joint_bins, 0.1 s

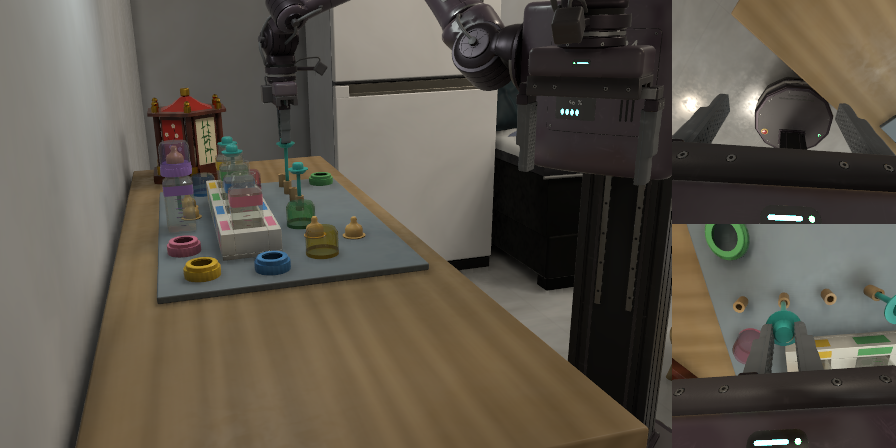R joints 30 139 -64 97 -62 38 -75, 153 -667 143, 0 0 -100, 60 80 0, 21. L joints 140 17 -125 90 -75 47 154, 501 104 230, 0 0 -100, 0 -100 0, 110. Torso joints 573. Base. Camera 1180 332 384, -73 -61 -30, -63 77 -3

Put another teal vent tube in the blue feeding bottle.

124 130 135 128 124 132 129 36 128 128 128 128 128 128 128 255 128 128 128 128
